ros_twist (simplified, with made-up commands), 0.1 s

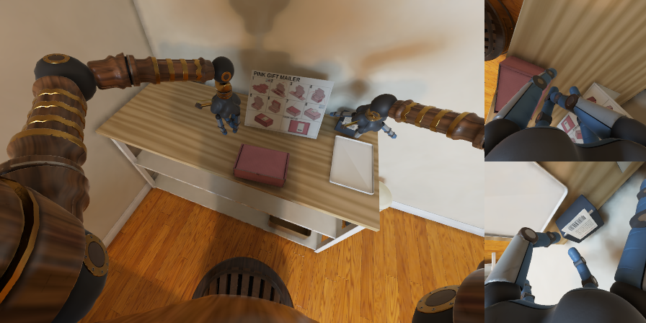R 871 -480 935, 53 -23 -82, 75 -33 57, 29, tips 0 -26 178, 145 0 159, 0 22 177, -146 0 158. L 741 167 976, 9 1 -100, 40 91 5, 0, tips 0 -29 159, 32 -6 189, -1 -37 190, -32 -4 189. Base. Head 8 55. Camera 110 9 1608, 56 8 -82, 14 -99 0

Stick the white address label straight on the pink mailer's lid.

right_twist: {linear: {x: 0.029, y: -0.003, z: -0.049}, angular: {x: 0.00, y: 0.00, z: 0.00}}
right_gripper: {position: 0.028}
right_thumb: {thumb_x: 0.000, thumb_y: -0.006, thumb_z: 0.009}
right_index: {index_x: 0.034, index_y: -0.003, index_z: -0.029}
right_middle: {middle_x: 0.000, middle_y: 0.023, middle_z: 0.013}
right_ring: {ring_x: -0.026, ring_y: 0.000, ring_z: -0.028}
left_twist: {linear: {x: 0.043, y: 0.067, z: 0.014}, angular: {x: 0.00, y: -0.03, z: -0.75}}
left_gripper: {position: 0.000}
left_thumb: {thumb_x: 0.000, thumb_y: 0.000, thumb_z: 0.000}
left_index: {index_x: 0.000, index_y: 0.000, index_z: 0.000}
left_middle: {middle_x: 0.000, middle_y: 0.000, middle_z: 0.000}
left_ring: {ring_x: 0.000, ring_y: 0.000, ring_z: 0.000}
cmd_vel: {linear: {x: 0.000, y: 0.000}, angular: {z: 0.00}}
head: {pan: 0.00, tilt: 0.00}
